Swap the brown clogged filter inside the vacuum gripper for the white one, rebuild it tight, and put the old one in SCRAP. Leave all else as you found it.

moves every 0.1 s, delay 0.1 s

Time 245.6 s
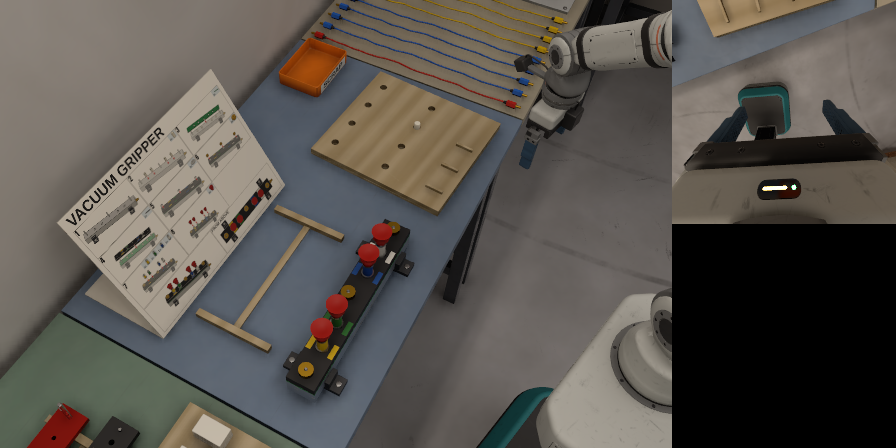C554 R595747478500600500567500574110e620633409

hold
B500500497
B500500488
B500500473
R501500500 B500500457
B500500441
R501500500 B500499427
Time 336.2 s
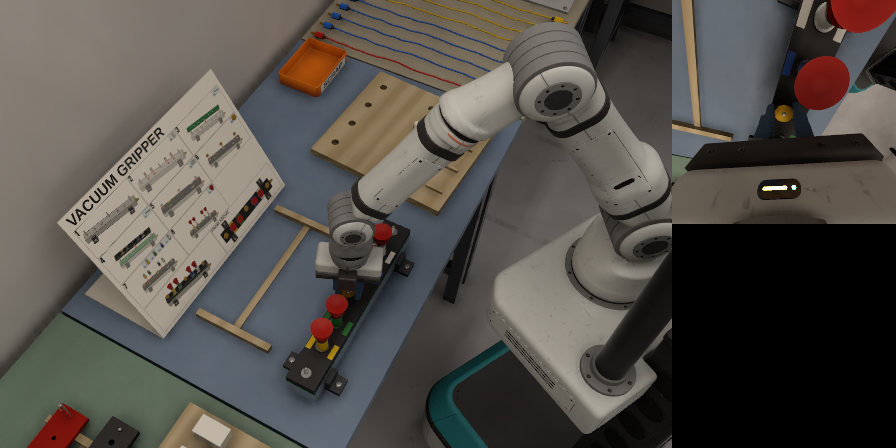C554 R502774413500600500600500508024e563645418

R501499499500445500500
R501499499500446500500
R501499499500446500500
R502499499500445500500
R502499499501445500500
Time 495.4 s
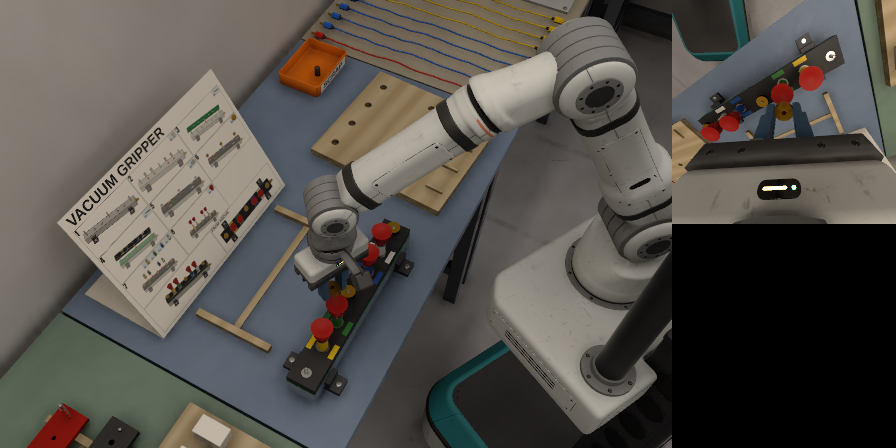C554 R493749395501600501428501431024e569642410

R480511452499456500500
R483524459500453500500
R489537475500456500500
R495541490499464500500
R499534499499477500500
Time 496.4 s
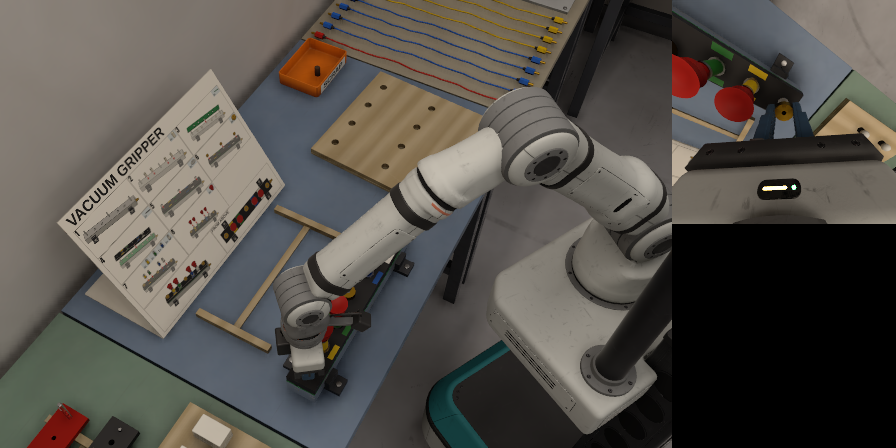C554 R485769375500600499514499401024e555655399

hold
R500500500
R499501500
R499503500
R500504500
R500505500
R500505500
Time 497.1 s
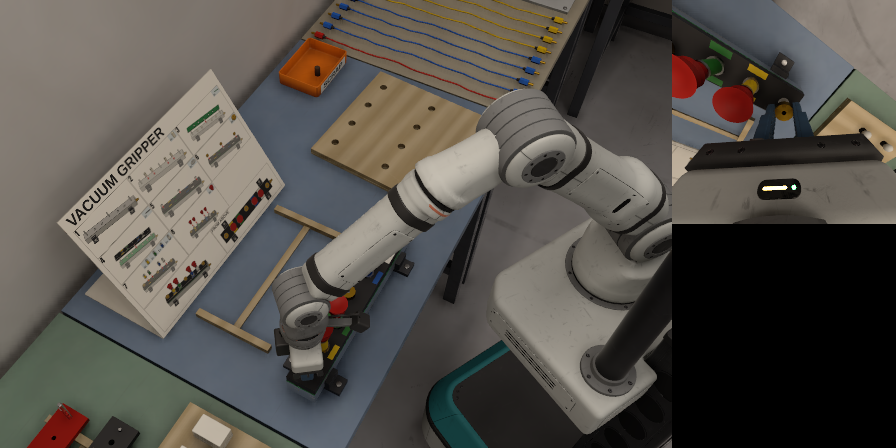C554 R484770375500600499514500401024e554656399

R500505500
R501505500
R501505500
R500505500
R501506500
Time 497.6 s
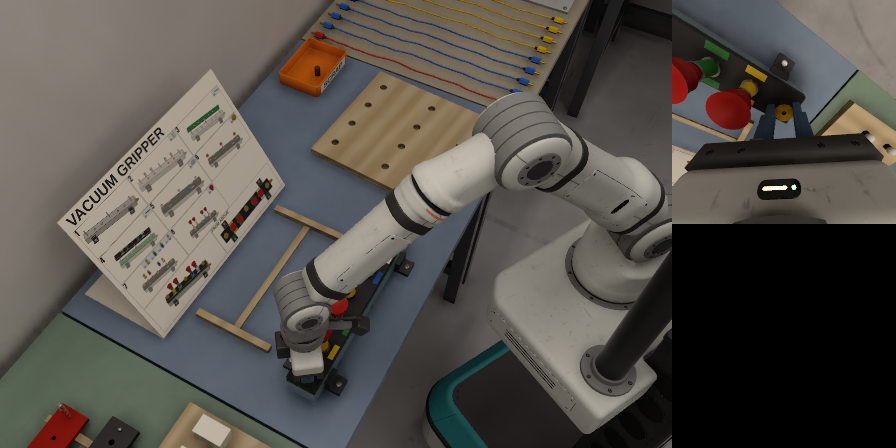C554 R484773375500600500514500401024e553657399

R501506500
R500500500
hold
hold
hold
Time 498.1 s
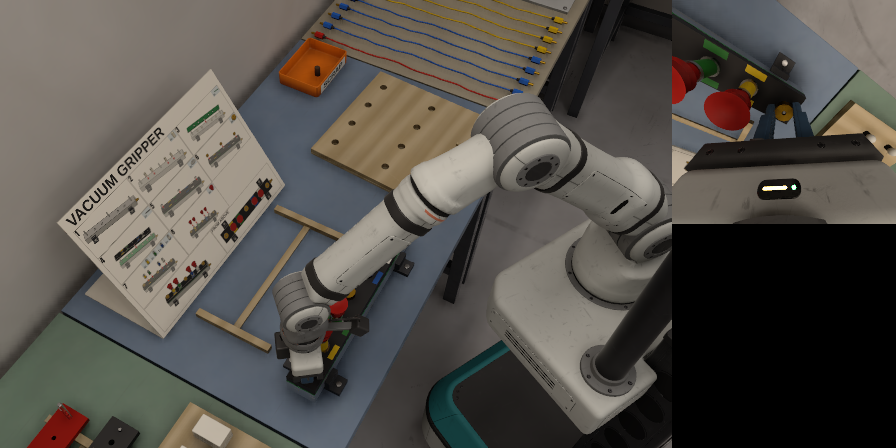C554 R484773375500600500514500401024e553657399

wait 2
R501500500500523499500
R501501500500546499500
R501501500500556500500
R501501500500557500500
R501501500500558499500
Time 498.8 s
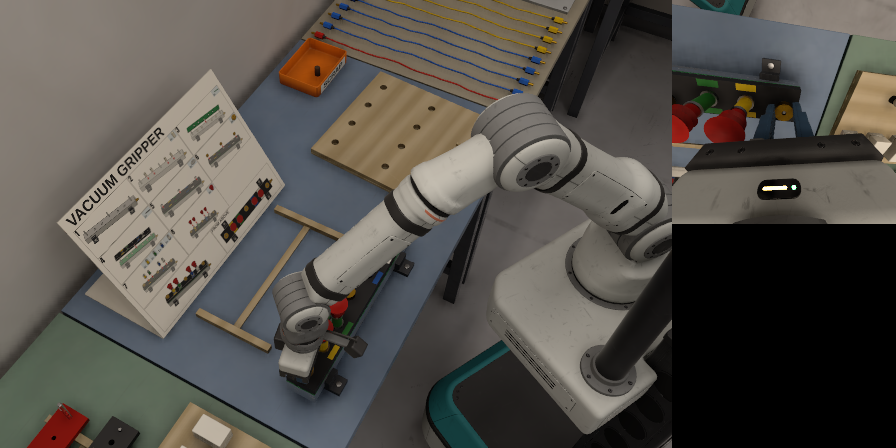C554 R484773375500600500453500412024e553657399

R501501500500558499500
R501501500500558500500
R501501500500558500500
R501501500499557500500
R501501500499557500500
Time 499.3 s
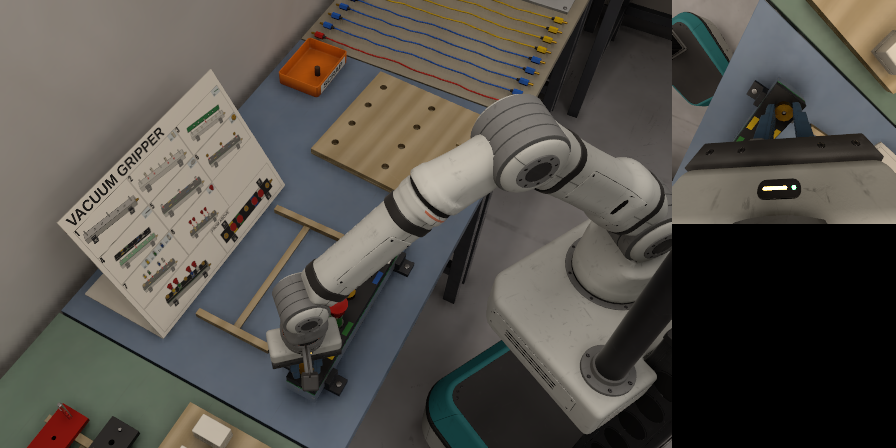C554 R484773375500600500400500497024e553657399

R501501500500558500500
R501501500500558500500
R501501500499558500500
R501501500499558500500
R501501500500557500500
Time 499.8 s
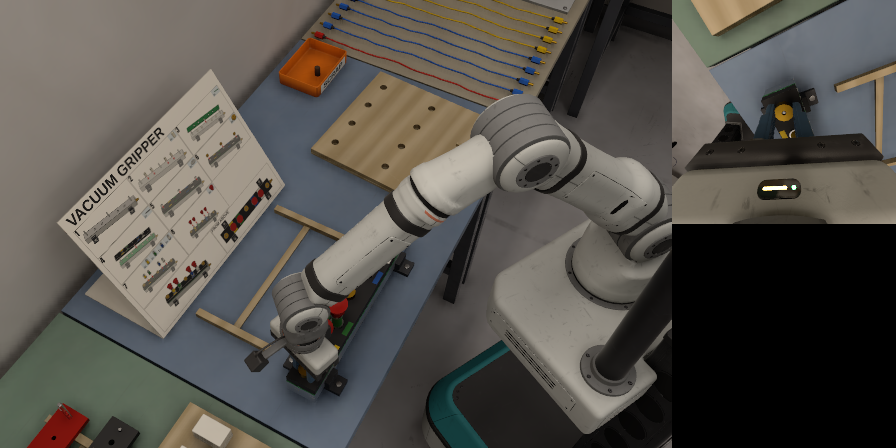C554 R484773375500600500448500585024e553657399

R501501500500557500500
R501501500499558500500
R501501500500558500500
R501501500500558500500
R501501500499557500500
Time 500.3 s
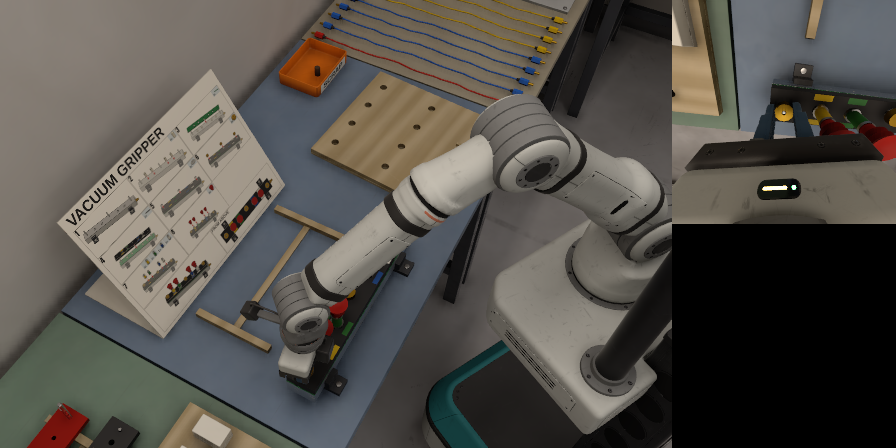C554 R484773375500600500548500588024e553657399

R501501500499557500500
R501501500500558500500
R501501500500558500500
R501501500500558500500
R501501500500558500500
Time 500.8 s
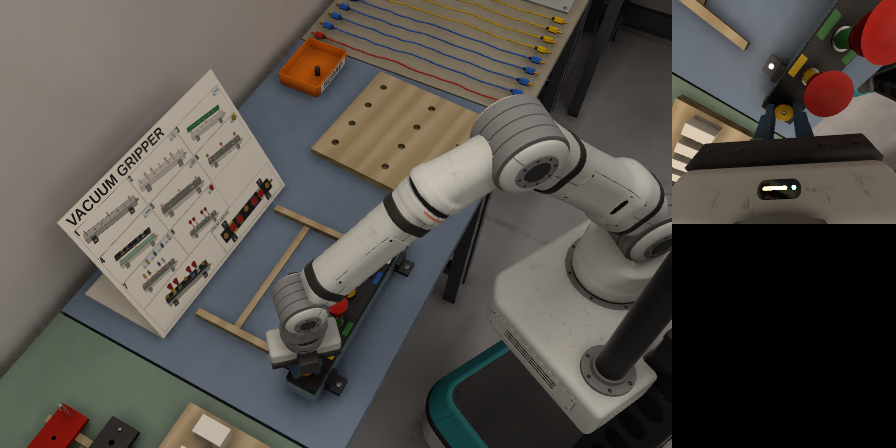C554 R484773375500600500600500503024e553657399

R501501500500557500500
R501501500500557500500
R501501500500554500500
R501501500500535500500
hold
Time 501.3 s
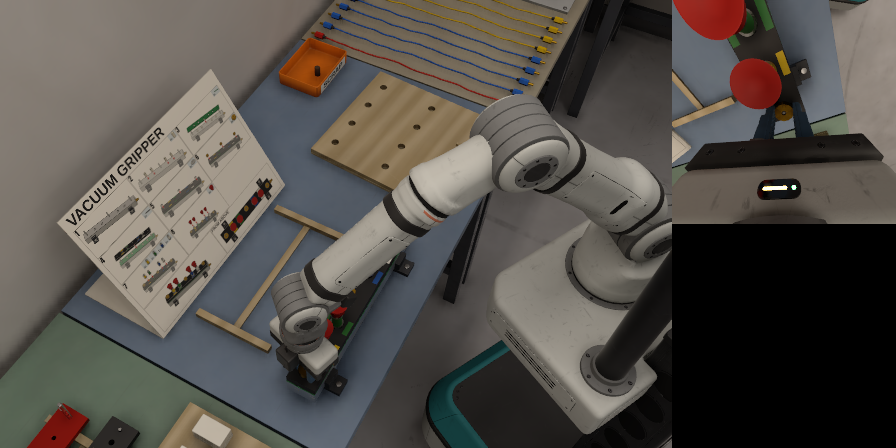C554 R484773375500600500557500418024e553657399

R501501500500502500500
hold
R500500500
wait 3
R500500500500500500510
R500500500500500500508
hold
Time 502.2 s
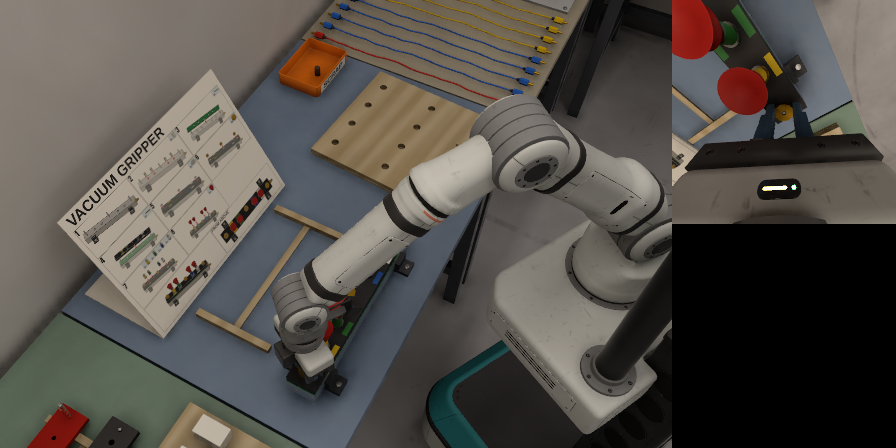C554 R484773375501600500553500415030e553657399

hold
R500499500500498500500
R500500500500481500500
R501501500500459501500
R501501500500446501500
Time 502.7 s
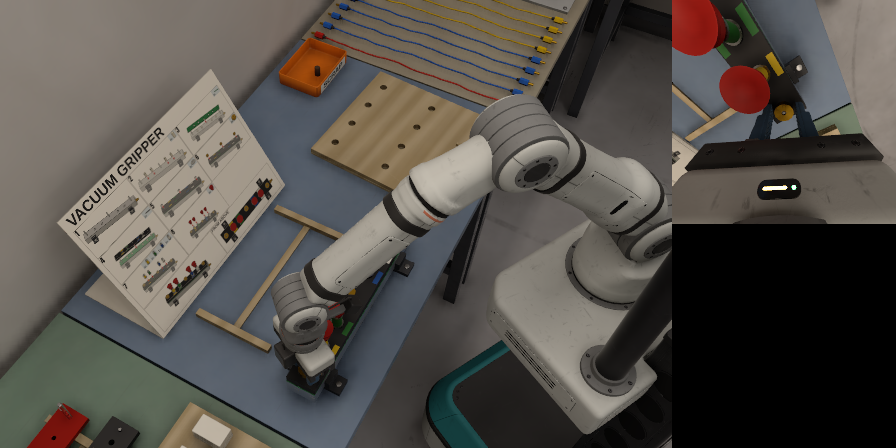C554 R484773375500600500568500426032e553657399

R501500500500443500500
R500500500500443499500
R500500500500443500500
R500500500500442500500
R500500500500442500500
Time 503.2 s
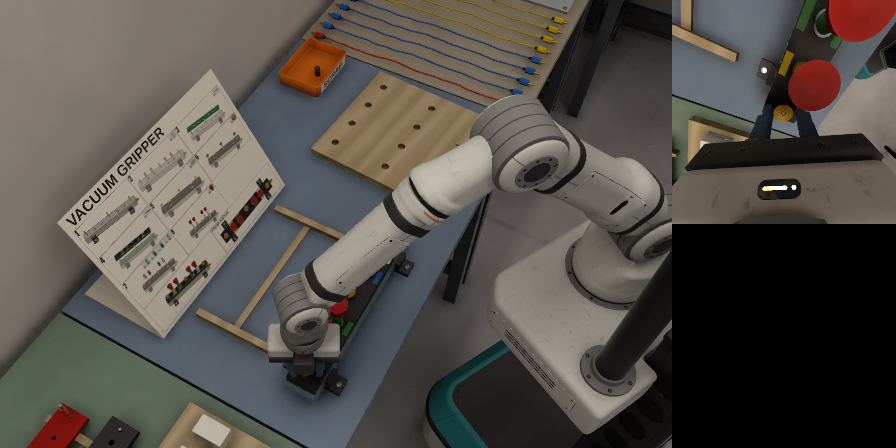C554 R484774375500600500598500520032e553657399

R500500500500442500500
R500500500500443500500
R501500500500443500500
R500500500500442500500
R500500500500442500500
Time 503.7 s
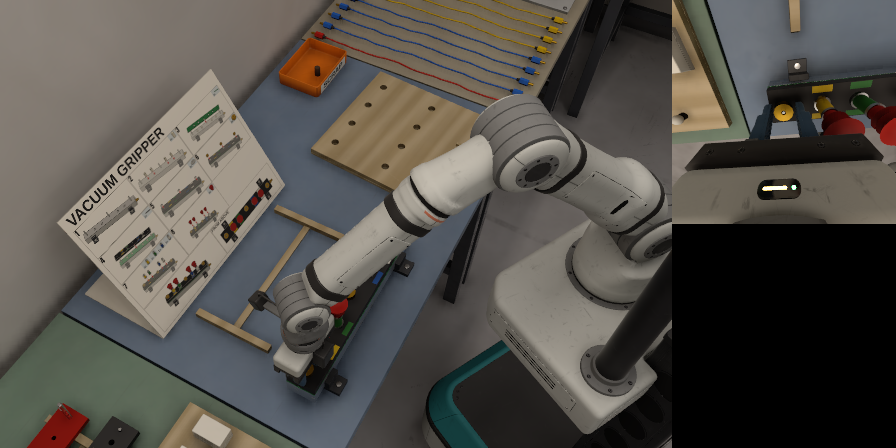C554 R485774375500600500531500595032e553657399

R500499500501443500500
R500500500501443500500
R500500500500442500500
R500500500500442500500
R500500500500443500500
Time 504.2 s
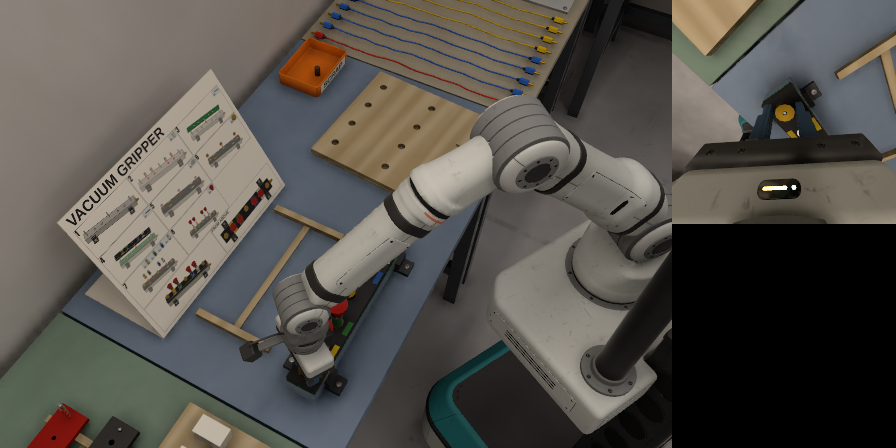C554 R484774375500600500426500567032e553657399

R500500500500443500500
R500500500500442500500
R500500500500442500500
R501500500500442500500
R501500500500443500500
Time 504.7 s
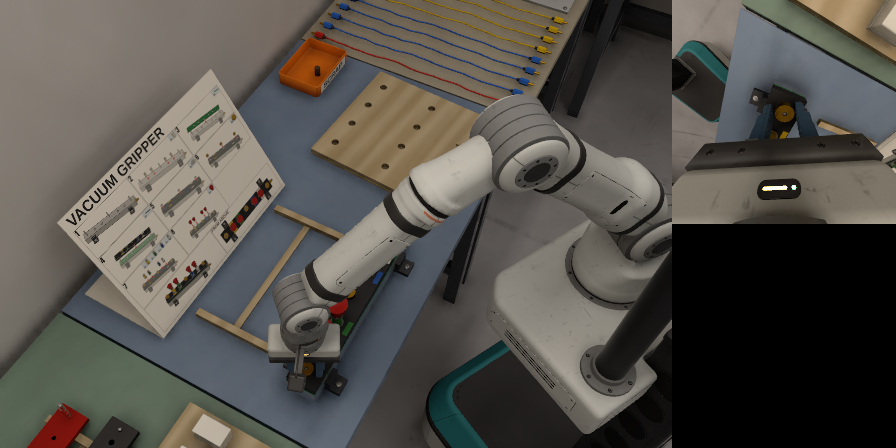C554 R485774375500600500402500479032e553657399

R500500500500443500500
R500500500500442500500
R500500500500444500500
R500499500500461501500
hold
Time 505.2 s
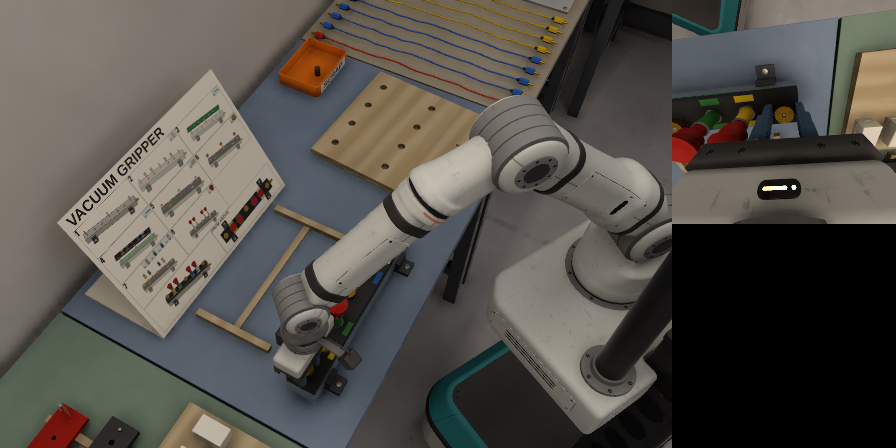C554 R485774375500600500466500406032e553657399

R500500500500497500500
R500500500500500500489
hold
R500500500500500500500
R500500500
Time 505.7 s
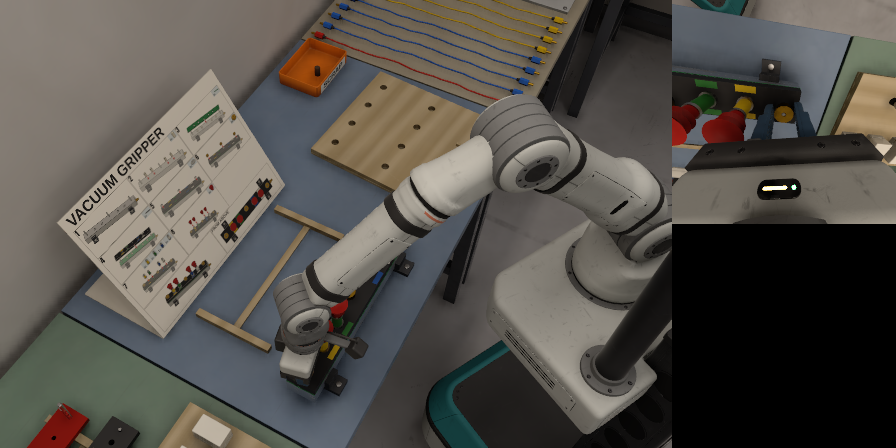C554 R485774375500600500472500404025e553657399

R500500500500502500500
R500500500500519500500
R500500500500541500500
R500500500500554500500
R500500500500557500500
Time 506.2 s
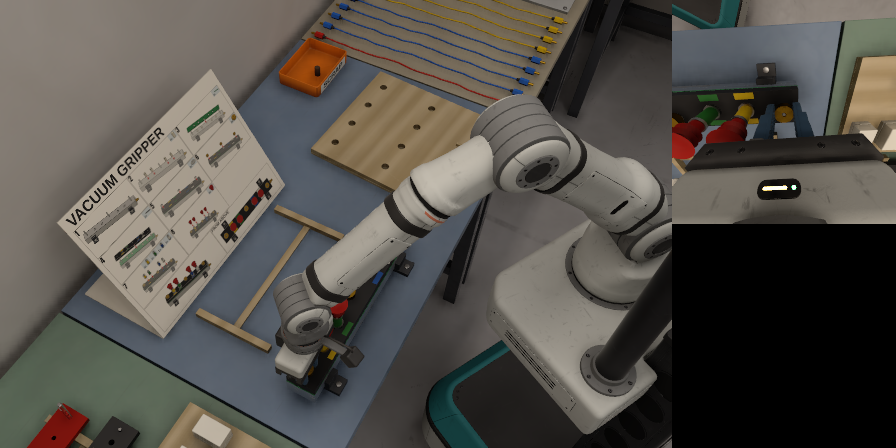C554 R485774375500600500438500421025e553657399

R500500501500557500500
R501500501500557500500
R501500501500558500500
R501500501500558500500
R502500501500558500500
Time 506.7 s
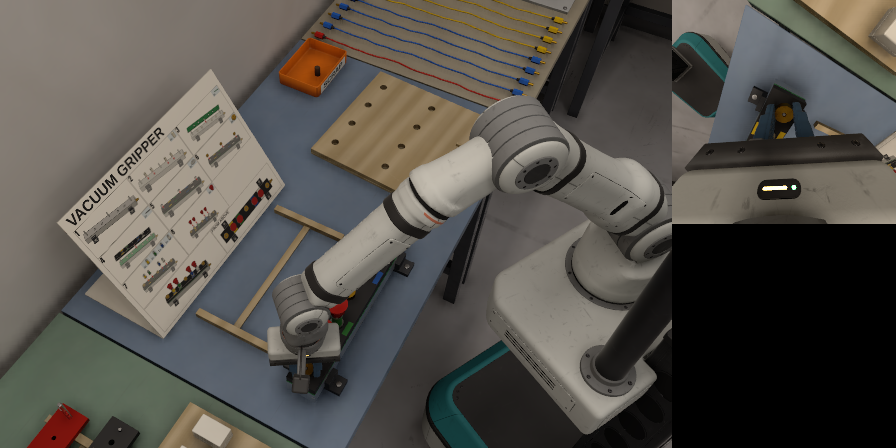C554 R484774375500600500401500514025e553657398

R502500501500558500500
R502500501500558500500
R502500501500557500500
R503500501500557500500
R503500500499558500500
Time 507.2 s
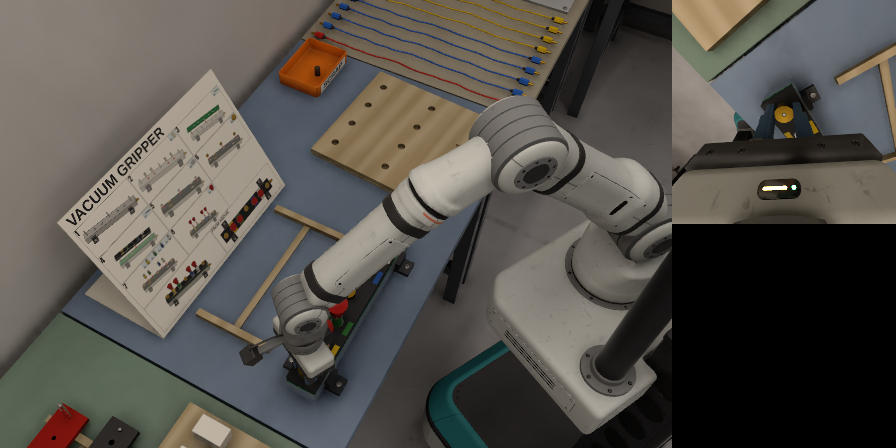C554 R484774375500600500462500593025e553657399

R503500500499558500500
R503500500500558499500
R503500499500557499500
R503500499499557499500
R503500499499558500500
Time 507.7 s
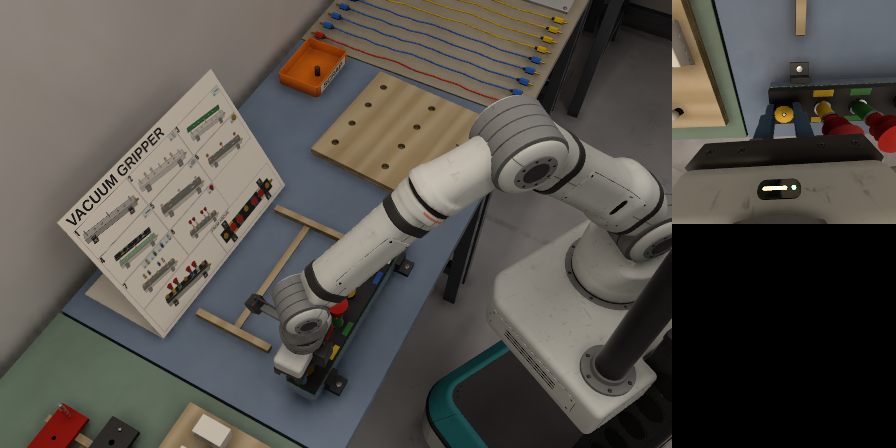C554 R484774375500600501561500579025e553657399

R503500499499558500500
R502500499499557500500
R502500498499557500500
R502500498500558500500
R502500498500558500500
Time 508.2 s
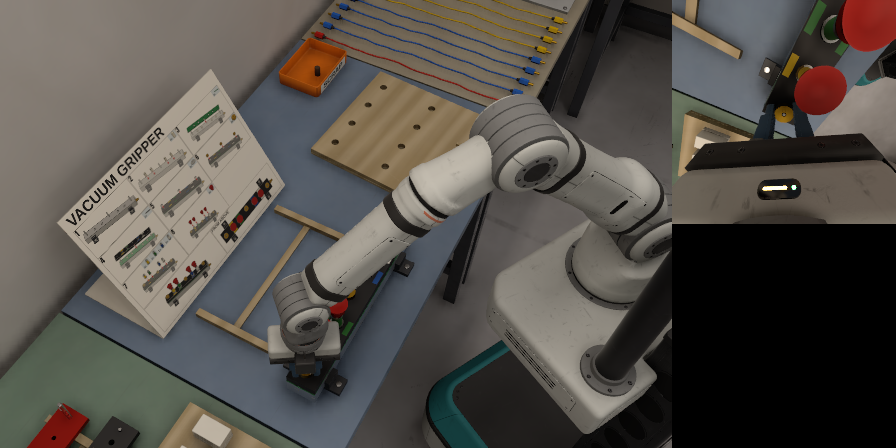C554 R484774375500600500599500486025e553657399

R501500498499558500500
R501500498499556500500
R501500499499539500500
hold
R500500499500503500500
